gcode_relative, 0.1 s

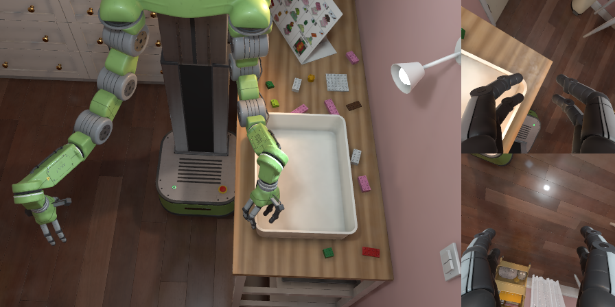R 587 -437 157, 0 0 -100, 94 35 0, 126, tips 18 -74 147, 18 74 147, -18 74 147, -18 -74 147. L 570 265 228, 40 -6 -91, 43 -87 25, 51, tips 18 35 147, 18 -32 147, -18 -32 147, -18 32 147. Base. Camera 1098 151 1648, -48 0 -88, -4 100 3

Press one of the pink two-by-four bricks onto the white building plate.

T2 G91 G1 X-8.9 Y16.1 Z-2.1 A-1.7 B1.7 C5.5 S38.8
T2 M100 (thumb) 0.0 6.0 2.8
T2 M100 (index) 0.0 -17.4 4.8
T2 M100 (middle) 0.0 -17.4 4.8
T2 M100 (ring) 0.0 17.3 4.8
